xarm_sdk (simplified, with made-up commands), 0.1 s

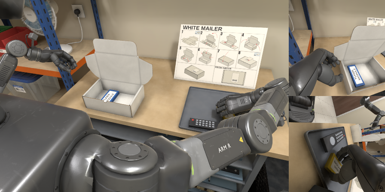R 569 -418 871, 46 20 -87, -39 92 0, 47, tips 15 16 124, 21 79 125, 4 78 125, -12 73 122, -27 89 109. L 510 302 1043, 4 -67 -74, -100 -6 0, 31, tips 15 -24 124, 21 -70 126, 4 -70 125, -13 -70 121, -28 -73 109. Base. Camera -103 -316 1470, 72 31 -62, 34 -94 -7
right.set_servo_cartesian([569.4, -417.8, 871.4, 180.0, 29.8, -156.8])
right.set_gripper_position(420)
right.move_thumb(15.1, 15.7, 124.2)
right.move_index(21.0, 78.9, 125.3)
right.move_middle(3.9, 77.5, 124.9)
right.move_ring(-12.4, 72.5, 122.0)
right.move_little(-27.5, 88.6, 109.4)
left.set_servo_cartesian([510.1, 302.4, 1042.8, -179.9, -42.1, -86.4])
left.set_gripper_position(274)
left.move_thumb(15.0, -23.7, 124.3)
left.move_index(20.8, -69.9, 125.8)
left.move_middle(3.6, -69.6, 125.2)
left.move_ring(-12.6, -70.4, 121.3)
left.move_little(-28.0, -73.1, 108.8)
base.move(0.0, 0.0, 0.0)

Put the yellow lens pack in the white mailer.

right.set_servo_cartesian([569.9, -417.8, 879.7, 180.1, 29.8, -156.7])
right.set_gripper_position(288)
right.move_thumb(16.2, 35.3, 120.7)
right.move_index(20.6, 64.1, 123.1)
right.move_middle(4.1, 72.0, 123.9)
right.move_ring(-12.5, 72.3, 122.1)
right.move_little(-27.4, 88.1, 109.4)
left.set_servo_cartesian([510.1, 302.3, 1042.9, -179.9, -42.1, -86.3])
left.set_gripper_position(271)
left.move_thumb(15.1, -23.7, 124.1)
left.move_index(20.6, -69.5, 125.2)
left.move_middle(3.5, -69.9, 125.0)
left.move_little(-28.0, -72.9, 108.8)
base.move(0.0, 0.1, 0.0)
